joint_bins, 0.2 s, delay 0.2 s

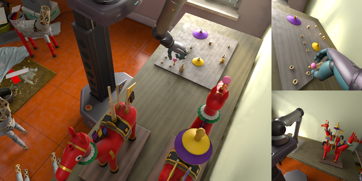R joints -15 78 9 118 -13 -49 -21, 351 204 758, 0 0 -100, 70 72 0, 36, tips 15 21 124, 24 73 125, 6 73 125, -10 41 66, -21 39 60. Torso joints 811. Base. Camera 734 -622 1672, -37 45 -81, 77 63 0

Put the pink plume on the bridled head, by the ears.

128 128 128 128 128 128 128 99 128 128 128 128 128 128 128 128 128 128 128 128 128 128 128 128 128 128 128
